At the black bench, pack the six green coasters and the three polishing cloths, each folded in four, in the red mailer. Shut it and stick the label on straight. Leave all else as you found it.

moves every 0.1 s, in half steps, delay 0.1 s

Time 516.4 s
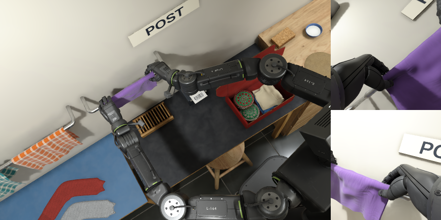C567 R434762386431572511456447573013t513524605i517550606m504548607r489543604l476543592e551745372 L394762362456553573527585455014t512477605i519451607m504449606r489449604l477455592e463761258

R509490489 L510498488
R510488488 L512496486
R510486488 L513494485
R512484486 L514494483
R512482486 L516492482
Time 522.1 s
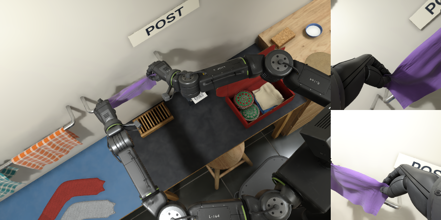C567 R440744377438577514455450575000t512533604i517544605m503542606r489538601l477542592e552733370 L399744352464571560537570439000t511466603i518457606m502457605r491464601l478461592e463745250

hold
hold
R508492497 L507492495497500500500
R512486492498500499500 L509486492496500499500
R516478488498498496500 L515476489494500498500
R519474484497498495500 L520472486493502496500
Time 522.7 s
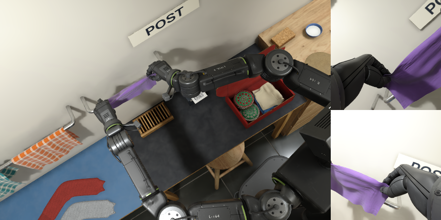C567 R440744377438577514455451575000t512533604i517544605m503542606r489538601l477542592e552732370 L399744351464572560537569438000t511466603i518457606m502457605r491464601l478461592e463745250

R524474481495498493500 L523472483491502495500
R527476478495500493500 L524476478491502495500
R531482474495498490500 L528482477490502494500
R535486475494498489500 L534486473488502492500
R541490472495498488500e516472506 L541490472485502490500
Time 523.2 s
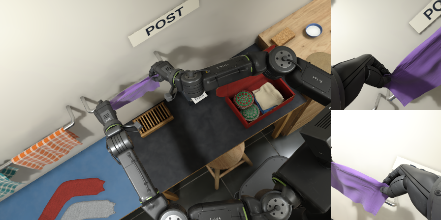C567 R444739372442581511452455576000t512533604i517544605m503542606r489538601l477542592e554729370 L403739347468577555539564434000t511466603i518457606m502457605r491464601l478461592e464742247

R546494471495498488500t502513495i500492497e519468509 L546494468485502490500
R553502469493498486500t502516494i500490496m501494497r501499500e524468512 L552500468482502490500
R557510470492498485500t502518493i500489496e525472517 L554510468482502490500
R560522470490498484500t503521491i499487495m501493496e531466516 L559522472481502489500
R562534471490496484500t503523489i498486494m501492496r500499499e534464516 L565534474482502487500
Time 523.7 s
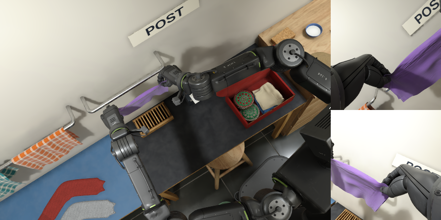C567 R454739366450586507447463577000t513533604i518543606m503542606r490537601l477542592e559722374 L412739340474585546542553426000t511466603i518457606m502457605r491464601l478461592e465740241

R566544473490496484500t503526487i498484493m502491495l500499500e537466516 L568542474481504489500
R568550474490496484500e535468515 L569548475481504489500
R568550477492498485500i496486493e531478516 L568550477481504489500
R565550480492498485500i497485493e528478514 L564550478482502487500
R564552481492498485500e526480509 L562552480482502487500
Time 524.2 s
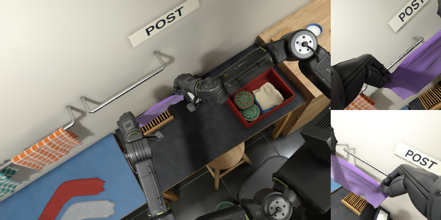C567 R467748359459591500442474577000t513534604i518543606m505542606r490536600l477541592e567715377 L425748334482592535544539419000t511466603i518457606m502457605r491464601l478461592e467742233

R561552481492498485500i497485493e522486511 L561554481482502487500
R563554483492498485500e518498516 L563556483481504489500
R563556483492498485500e516508522 L561558484482504490500
R561560484492498485500e514512523 L563560486482504490500
R561560484492498485500 L561562487484502488500
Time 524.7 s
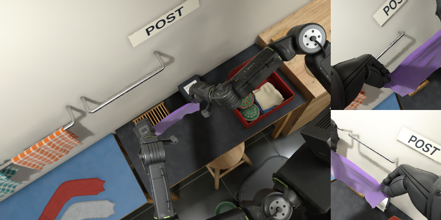C567 R480760355468595494439485578000t513534604i518543606m506542606r490536600l477541592e572712381 L438760329490597523546525414000t511466603i518457606m502457605r491464601l478461592e469744229

R561560484492498485500 L560562486484502488500
R560560486492496485500t503522490i499486494m498492496 L560562486484502488500
R560562486492496485500t502519492i499487495 L560562486482502490500
R559562487493496486500t503516493i500488495m500493497r500501501 L559560487482502490500
R557560486493498486500t503514495i500489496m502494498e508508509 L556560487484502488500
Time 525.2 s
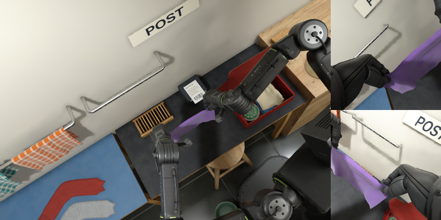C567 R493774351478597488436496577000t512534604i516544606m502542606r490536600l477541592e575716386 L451774326498599511546511412000t511465603i518457606m502457605r491464601l478461592e470746227

R554558486495498488500t501513496i498492497r500501501e507490498 L556560487485502490500
R554556486495498488500t502515495i500491497e505490497 L554558486487502491500
R554556486495498488500t502518493i500489496m500494497e503502503 L554558486487502491500
R554556486494498489500t502521491i499488495m500493496r500499499e501516511 L554558486487502491500
R553558488494498489500t502518492i498489495e499522513 L552556489487502491500
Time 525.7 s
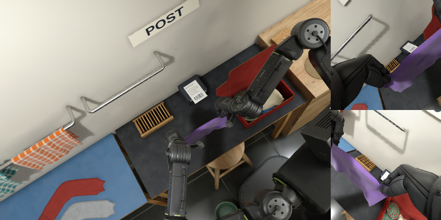C567 R504787348487598483435505576000t513533605i518543606m504541606r490538602l477541592e577716387 L463787323504600500545498411000t511465603i518457606m502457605r491464601l478461592e470748227

R549554489495498490500t501514495i499491497m501494497 L549552489488502492500
R543548490495500490500r500501501 L543546490490502494500
R536536492 L535538490491502495500
R528526492497500495500 L528528492
R520516496 L518516497
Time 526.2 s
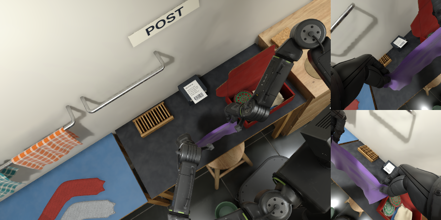C567 R514798345494598479435512575000t513533605i519543606m504541606r490537602l477541592e576721389 L472798320510599491543488411000t511465603i518457606m502457605r491464601l478461592e469750228

L511506499498500499500
hold
hold
hold
hold
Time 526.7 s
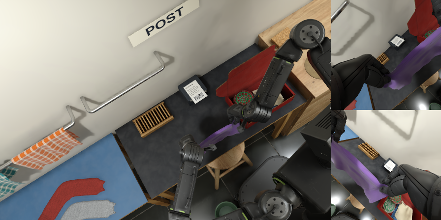C567 R516800345496598478435514575000t513533605i519543606m504541606r490538602l477541592e576722390 L474800320511599490543486411000t511465603i518457606m502457605r491464601l478461592e469751228

hold
L500498500
hold
hold
hold
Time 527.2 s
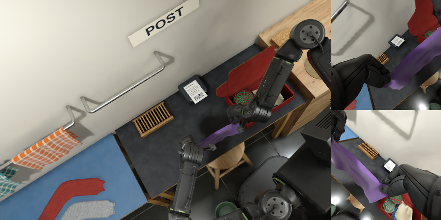C567 R516800345496598478435514575000t513533605i519543606m504541606r490538602l477541592e576722390 L474800320511599490543486411000t511465603i518457606m502457605r491464601l478461592e469751228

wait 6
R503504500 L503504500
R503514500e498514499 L503514500e499510502
R503528500e500528500 L503528500e499526502
R503544500e500544500 L503542500e499542502
R503556500e499556502 L503556500e499552502
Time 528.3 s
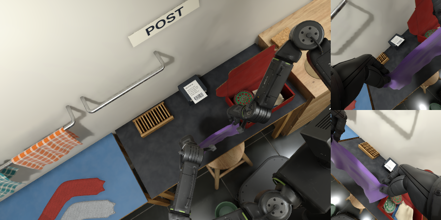C567 R516803345496598478435514575000t513533605i519543606m504541606r490538602l477541592e576724390 L474803320511599490543486411000t511465603i518457606m502457605r491464601l478461592e469752228

R503564500e496562502 L503564500e499558502
R504560501e497560503 L503562500e499556502
R504552501e499554502 L503552500e499550502
R506546500e502548501 L503544500e499546502
R504546498e500548500 L503544500e499548502
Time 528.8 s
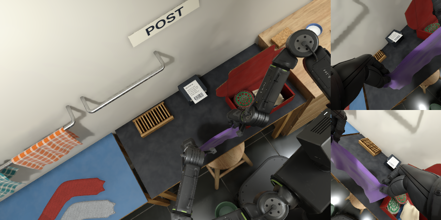C567 R516815345496598478435514575000t513533605i519543606m504541606r490538602l477541592e576736390 L474816320511599490543486411000t511465603i518457606m502457605r491464601l478461592e469764228

R503548500e500550500 L503546500e499550502
R503548500e500550500 L501548498e499550502
R503548500e502550501 L500548500e499550502
R503548500e502550501 L503548500e499550502
R503548500e502552501 L503548500e499550502
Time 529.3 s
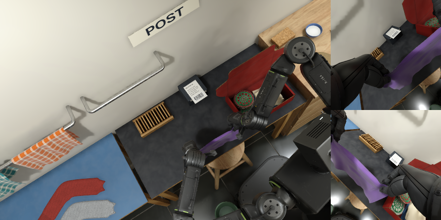C567 R516826345496598478435514575000t513533605i519543606m504541606r490538602l477541592e575746390 L474826320511599490543486411000t511465603i518457606m502457605r491464601l478461592e469774228

R504550501e502552501 L503550500e499552502
R504548501e502550501 L503546500e499552502
R503540500e504544501 L503538500e499548502
R503524500e506532500 L503524500e500534500
hold
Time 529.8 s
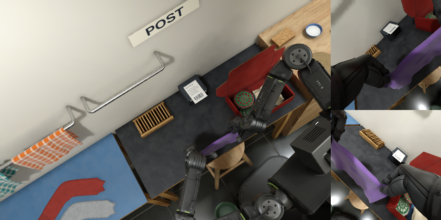C567 R516837345496598478435514575000t513533605i519543606m504541606r490538602l477541592e576757390 L474836320511599490543486411000t511465603i518457606m502457605r491464601l478461592e469785228

hold
hold
hold
hold
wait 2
R500508503 L500506503
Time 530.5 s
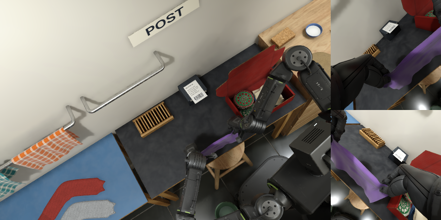C567 R516838345496598478435514575000t513533605i519543606m504541606r490538602l477541592e576759390 L474838320511599490543486411000t511465603i518457606m502457605r491464601l478461592e469787228

R498516506 L496514505
R495526509 L493524508
R492530512t501516494i497490496 L491530511
R490530515t501518493i497489496m500493497r500499499 L488530514
R487528521t502521491i498487494m500492496 L486526519
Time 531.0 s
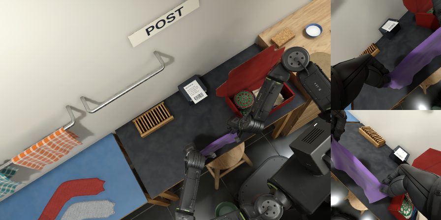C567 R515842346496598478435514575000t513533605i518543606m504541606r490538602l477541592e575762390 L472842321511599489543486411000t511465603i518457606m502457605r491464601l478461592e468788230

R485524527501502498500t503523490i499486494 L483520525502498501500
R481518531t504526488i500485493m501491495 L479518530
R478516534503502500500t505529486i501483493r500499500e496508502 L477516533502496501500
R478516534504502498500 L477516533
R480516535504504498500 L478516534
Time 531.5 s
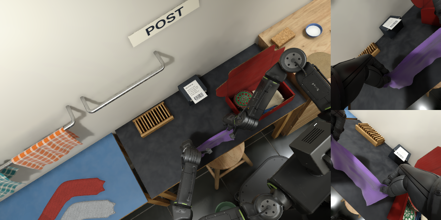C567 R510847352496598479436514576000t513533605i517543606m503540606r490536601l477541592e574766392 L468847327511599490544486411000t511465603i518457606m502457605r491464601l478461592e466789235

R480518533503504497500m501491495r500499500 L480516533500498500500
R480520533503504497500e495528506 L478518531
R481520531503504497500e496540510 L479520530500498500500
R482522530503504497500e495540509 L481522528502498501500
R484524528503504497500 L482522527
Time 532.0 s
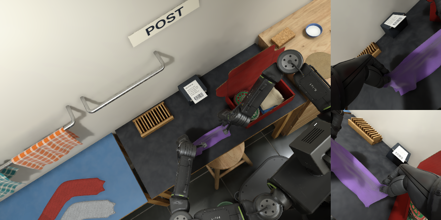C567 R505851359499598481439514578000t514533605i518543606m505540606r490535601l477541592e573770392 L463851334512599490546485412000t511465603i518457606m502457605r491464601l478461592e464790243

R482526527504504498500 L482524527502498501500
R482528527504506498500 L483528525
R483530525e492534501 L483530525499496502500
R486530525503504497500e493548505 L485530524
R488532524 L488532524
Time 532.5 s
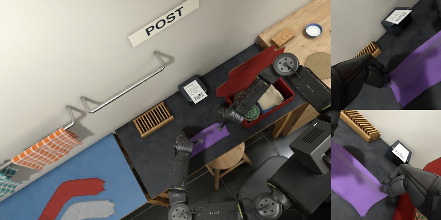C567 R501858365500599483442514580000t514533605i518543606m505540606r490535601l477541592e571776392 L459858340512599490547486413000t511465603i518458606m502457605r491464601l478461592e463793250

R488532524503502497500 L489532522
R489534522 L489534519502500501500
R489532519 L489534519
R490530518503500500500 L488532516
R493528515e494532498 L493530515
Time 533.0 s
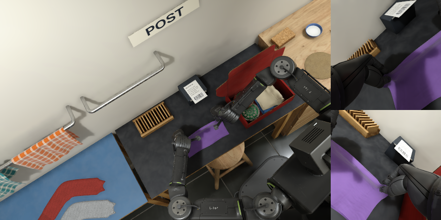C567 R498865370502599484443514581000t514533605i518543606m505540606r490535601l477541592e570784393 L456865345511599490548486413000t511465603i518458606m502457605r491464601l478461592e463796256

R495524512e502536504 L495522512
R498518509e505534504 L496516507
L499508504
R502504504
Rt501521491i498487495m499493496r500501500
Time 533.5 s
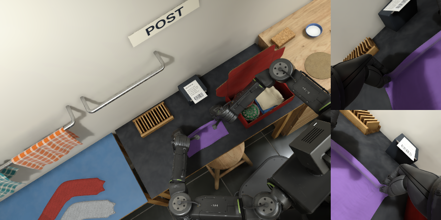C567 R496869372502599485443514581000t514533605i518543606m505540606r490535601l477541592e570790393 L454870347511599490548486413000t511465603i518457606m502457605r491464601l478461592e463798259

Rt500514495i499491497m499495497
Rt501517494i498489496m499494497
Rt500515494i498491496
hold
Rt501516494i499489496r500501500 Lt504477489
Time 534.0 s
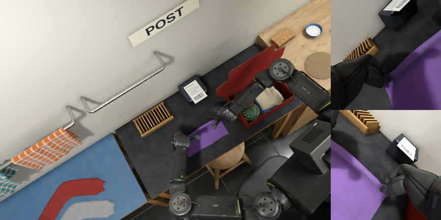C567 R496869372502599485443513581000t513533605i517543606m502540606r490536601l477541592e570790393 L454870347511599490548486413000t511465603i518457606m502457605r491464601l478461592e463799259

Rt501512496i500493497m501498498r500503501l499502500 L502498501t503483493i499512495m501504498r499497500l499498500
R500498503t500506498i501497498m501502498r499506501l499504500 L500498503t502494498i500503498m501499499r499494500l500496500
R499498504t500496500i501507500m501510500r499513501l499509500 L499498504t501507501i499493499m501491500r499486501l500488500
R498498506t499500500i500501500m501504500r500507500l500504500 L498496506t500502501i498496499m501497500r500492501l501496499
R498496506t499494500i499506499m501508499r500507500l500506500 L496496507t500509502i498492500m501493501r500490501l500494500
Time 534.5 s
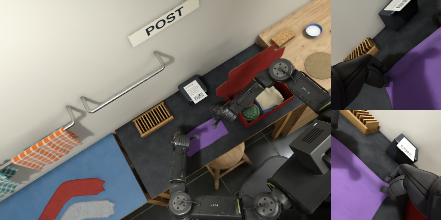C567 R496869373502599485443513581002t513532605i518547606m503546606r489545602l476547592e570790393 L454870347511599490548486413002t512467604i518454605m503452604r490455602l477453592e463799260

R498496506t500498500i500502500m500502500r500503500 L498494509t500505501i499495501m500497501r500495500l499494500
R498492506t500493500i500507500m500507500r500508500l500507500 L498494509t500509500i500491500m500492500r500492500l499489501
R498490506t500497500i500502500m500502500r500503500l500503500 L498490509t500501500i500499500m500499500r500498500l499495500e499492513
R495484503t500493500i500506500m500506500r500507500l500507500 L498484509t500505500i500495500m500495500r500494500l500493500
R494478500t500498500i500501500m500501500r500501500l500502500 L498476506t500502500i500498500m500498500r500498500l500498500
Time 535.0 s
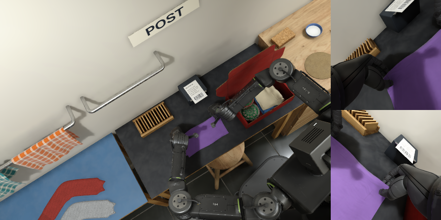C567 R495868374502599485443514581013t512526605i518552605m503553605r489553602l477554592e570790393 L453868349511599490548486413017t512475605i518446605m504446605r490446602l477444592e463798261

R492470491t500494500i500506500m500506500r500506500l500506500 L497470503t500507500i500493500m500493500r500493500l500493500
R493466483t500498500i500502500m500502500r500501500l500502500 L498466496t500501500i500499500m500499500r500499500l500499500
R493468481t500493500i500507500m500506500r500506500l500506500 L500468494t500506500i500495500m500495500r500495500l500495500
R494474482t500498500i500501500m500501500r500501500l500501500 L501474493t500502500i500499500m500499500r500499500l500499500
R496480486500492500500t500494500i500506500m500506500r500506500l500506500 L505478491500506500500t500507500i500493500m500493500r500493500l500493500
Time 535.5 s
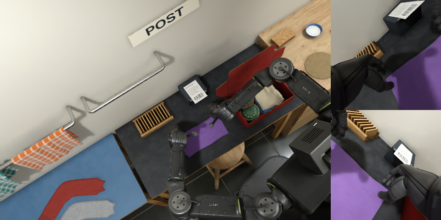C567 R493862372502599485443513581027t512519605i518559606m503559605r489559602l476561592e569787392 L452863349511599490548486413029t512482605i518440605m504440605r490439602l477437592e462796261

R496486489500484503500t500499500i500501500m500501500r500502500l500502500 L509482487503514500500t500501500i500499500m500499500r500499500l500499500
R496486489502474504500t500494500i500506500m500506500r500506500l500506500 L514482481503524500500t501506500i500494500m500494500r500494500l500494500
R495482485502466504500t500498500i500501500m500501500r500501500l500501500 L517482478503530500500t501501500i500499500m500499500r500499500l500499500
R493480483502460504500t501494500i500506500m500506500r500506500l500506500e509482505 L519478475503534500500t500506500i500494500m500494500r500494500l500495500
R492480482502458504500t501499500i500501500m500501500r500501500l500501500e507482504 L521478473504536501500t500502500i500499500m500499500r500499500l500499500
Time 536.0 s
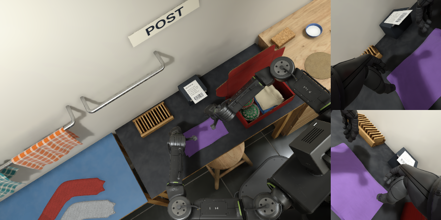C567 R491859370502599486433512573037t512515605i518564606m503564605r489565602l476566592e569785393 L453859346510599491537488408040t513487605i518434605m504434605r490434602l477432592e462794256

R492482485503458505500t500495500i500505500m500505500r500505500l501505500 L522478471506538500500t500505500i500496500m500496500r500495500l500496500
R492484485503458505500t500498500i500501500m500502500r500501500l501501500 L521482473506538500500t500502500i500498500m500498500r500498500l500498500
R492488488503458505500t500496500i500504500m500504500r500504500l500503500 L519486475504538498500t500503500i500497500m500497500r500497500l500497500
R491492489503458505500t500498500i500502500m500502500r500502500 L520492477503540500500i500498500m500498500r500498500
R491494489502460504500t500497500i500503500m500502500r500503500l500502500 L520494480504542501500t500502500i500498500m500498500e502502489
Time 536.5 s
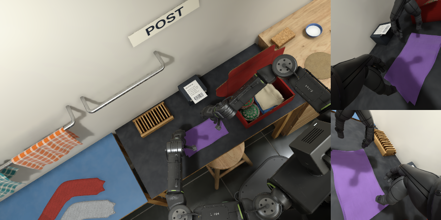C567 R489856366503599490411507546047t513509605i518569606m503570606r489570602l477572592e571783394 L457855340507599492508491401049t512492605i518430606m504430605r490429602l477426592e463794248

R492496491502462504500m500502500l500502500 L521496481504542501500m500498500l500499500e502502489
R492496493502462504500 L523496483506542500500r500499500e501500493
R494498495503462505500t500499500i500501500r500501500 L524498484506542500500t500501500i500499500
R494498495503462505500 L526498488506542500500r500499500
R494498495503462505500t500499500i500501500m500501500r500501500l500501500 L528498490504544501500t500502500i500499500m500499500r500499500l500499500
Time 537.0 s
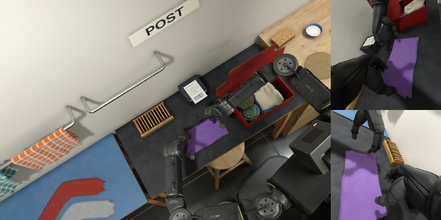C567 R486855364503600493402504518052t512507605i518572606m503572605r489572602l477574592e572783394 L461855336504600494476495403053t512493605i518428606m503428605r490428602l477425592e464794245

R494498495502462504500t500499500e498498499 L529498491503544500500
R492498493502462504500t500498500i500502500m500502500r500502500 L531496492504544501500i500499500m500499500r500499500
R492496493502462504500 L532498493504542498500
R491498492503462505500l500501500 L532498496506542500500i500499500m500499500r500499500l500499500
R491498492503462505500 L533498499506542500500
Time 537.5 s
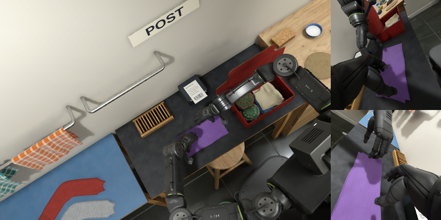C567 R484855363502600496401501489056t512505605i518573606m503574605r489574602l477575592e572783394 L467854334502600497446498416055t512495605i518427606m503427605r490426602l477425592e464796246

R489498491503462505500t500499500i500501500m500501500r500501500 L534498503504542501500t500501500i500499500m500499500r500499500
R485500490502462504500 L537500509504542501500r500499500
R481502486502464504500t500498500i500501500m500501500r500501500l500502499 L542504513503540500500t500502500i500499500m500499500r500498500l500498499
R473508482502468504500m500501500 L550510522503534500500i500499500r500499500
R469510478503472503500i500501500r500501500 L553512527503528500500i500499500m500499500r500499500e497508543
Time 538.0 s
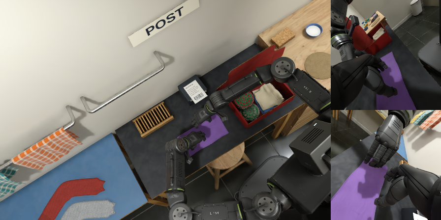C567 R480855361500600498407499462058t512504605i518575606m503575605r489575602l477575592e570789394 L475855336501600499423501436058t512496605i518426606m503425605r489425602l477425592e463798250

R472512481503478503500 L550512528503522500500e499508541
R479508484502482501500 L541510523503518500500e500506534
R489504491500490503500 L526506512
R497502495
hold
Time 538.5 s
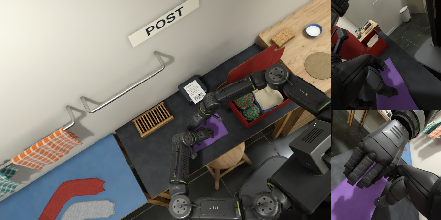C567 R475857358499600499414498449059t512503605i518575606m503575605r489576602l477575592e565796389 L483857341501600501415502448059t512497605i518425606m503425605r489424602l478425592e463799258

hold
R503498500
hold
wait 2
R503506500 L503506503500502500500
R503514503500502500500 L502514504500504500500
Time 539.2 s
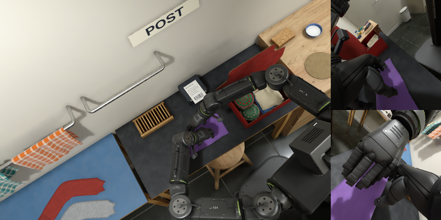C567 R475858358498600499414498449059t512503605i518575606m503575605r489576602l477575592e565796389 L483857341502600501415502448059t512497605i518425606m503425605r489424602l478425592e463800258

R502524507500504500500 L502526507500506500500
R501532508 L501532508500506500500
R501536508502504501500 L502536507500506500500
R502538504502504501500 L502538504500506500500
R503538503e494520492 L503538503
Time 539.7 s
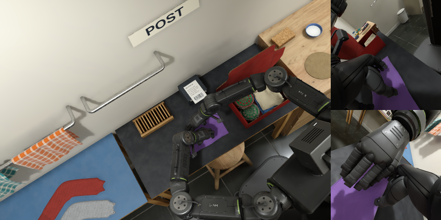C567 R474864359498600499413498451059t512503605i518575606m503575605r489576602l477575592e564799388 L483864342502600501413502452059t512497605i518425606m503425605r489424602l478425592e463803261

R503536503500502500500e491520489 L502536501
R503532503 L502530501
R503522500 L502522501
R503512500
L503504500
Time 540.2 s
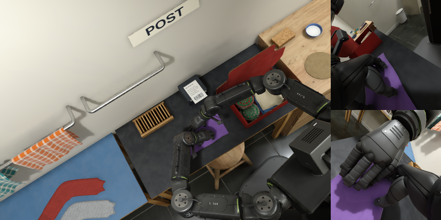C567 R474871360498600499412498452059t512503605i518575606m503575605r489576602l477575592e564803387 L483871343502600501412502453059t512497605i518425606m503425605r489424602l478425592e464806263

Lt500501500r500502500l499499500
Lt500496500i500502500m500502500r500506500l499503500
Lt501491500i500505500m500503500
Lt501488500i500506500m500504500
R503500500 L503500500t500492500i500505500m500504500r500503500l500502500
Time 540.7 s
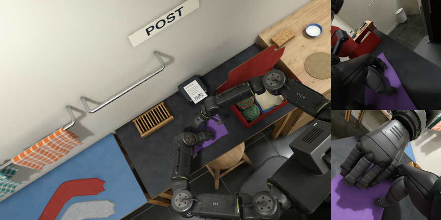C567 R474871360498600499412498452059t512503605i518575606m503575605r489576602l477575592e564803386 L483871343502600501412502453051t513491605i518428606m503427605r489429602l477429592e464807263

L503502500t500496499i500504499m500505499r500506500l500505500
R503502500 Li500504499m500505499r500507500l500507500
L503502500i500503500m500505500r500507500l500506500
R503502500 L503502500l500504500
R503504500 L503504500r500503500l500503500
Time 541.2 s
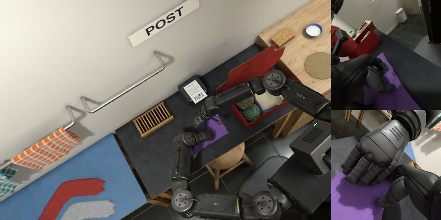C567 R474871360498600499412498452059t512503605i518575606m503575605r489576602l477575592e564804386 L483871343502600501412502453040t513487604i518434605m504434605r490437602l477435592e464807263

Rt501500499 Li500501500m500502500r500502500l500503500
Lt500499500r500502500
R503502500m500501500 Li500501500
Rt501504500i500499500m500497500r500497500l500499500 Lt500499500
R503502500t501506501m500499500r500495500l500497500 Lt500501500i500499500m500498500r500497500l500497500
Rt501515500i499495500m500496500l499498500 Lt500504500i500495500m500494500r500491500l500491500
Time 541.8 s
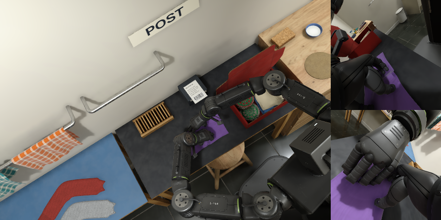C567 R474872360498600499412498452058t512504604i518575606m503574605r489574602l478572592e563804386 L483871343502600501412502453038t513487604i518435605m504436605r490441602l477439592e464807263

Rt501524498i499490500m500494499r500497500l499500499 Lt500506500i500493500m500492500r500489500l500489500
R503504500t502524496i500489499m500493499r500497500l499501499 Li500494500r500490500
Rt501515498i500491499m500493500r500494500l499497498 Lt500506501i500495500
Rt500504500m500493500r500491500l499494498 Lt500506501l500498500
Rt499497501r500491500l499494498
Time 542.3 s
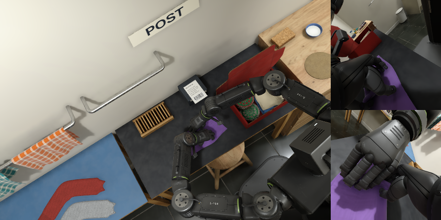C567 R474872359498600499412498452024t514528602i517564605m503566605r489567602l477566593e564804386 L483871343502600501412502453050t513491604i518428605m504428605r489428602l477428592e464807263

Rt499496501i500497500m500496500l500496499 Lt499500500i500503500m500503500r500503500l500503500
Rt500494501i500499500m500500501r500499500l500500501 L500504500500500500500t500496500i500503500m500501500r500506500l500505500
Rt500489502i500503501m500504501r500505500l500505500 Lt501486499i500507500m500503500r500505500
Rt500486502i500506501m500506501r500508500l500508500 Lt501478496i500511499m500505499r500504500l500502500
Rt499487501i500506500m500506500r500507500l500507500 L503504500t501477495i500511499m500507499r500503500l500503500
